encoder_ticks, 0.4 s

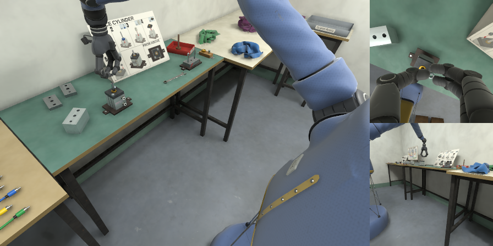R joints 127 13 -135 71 -69 44 -143, 938 -143 951, 1 0 -100, 26 -97 0, 2, tips 0 -14 159, 15 6 159, -15 13 161. Torso joints 444. Base. Camera 276 383 1420, 34 -64 -69, -87 -50 4
3495,2191,517,2852,1259,2554,420,2,0,-14,159,15,6,159,-15,13,161,444,0,0,2048

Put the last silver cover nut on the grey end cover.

3474,2205,526,2874,1278,2522,442,0,0,-11,157,15,6,159,-15,7,158,444,0,0,2048
